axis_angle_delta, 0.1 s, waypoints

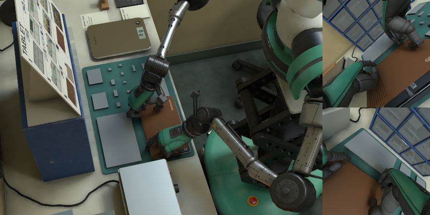R 487 -8 19, -34 -3 -94, 94 9 -34, 28, tips 16 18 107, 16 78 107, 7 44 74, -10 40 66, -22 39 60. L 445 133 12, 5 0 -100, -100 1 -5, 0, tips 32 -78 94, 29 -111 121, 5 -41 64, -10 -38 59, -22 -37 55. Base. Camera 604 914 1370, -10 -57 -82, -99 15 1

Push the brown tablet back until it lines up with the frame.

right position: -0.4 -0.1 -0.6; rotation: -0.45 0.89 -0.08 1.1; gripper: 3.1; thumb: 0.0 0.0 0.0; index: -0.1 0.6 0.4; middle: 0.0 0.0 0.0; ring: 0.0 0.0 0.1; little: 0.0 0.0 0.0
left position: -0.2 0.0 0.0; rotation: -0.28 0.78 -0.56 0.5; thumb: 0.1 0.1 0.0; index: 0.0 0.5 0.2; middle: 0.0 0.0 0.0; ring: 0.0 0.1 0.0; little: 0.1 0.0 0.0
base: 0.0 0.0 0.0
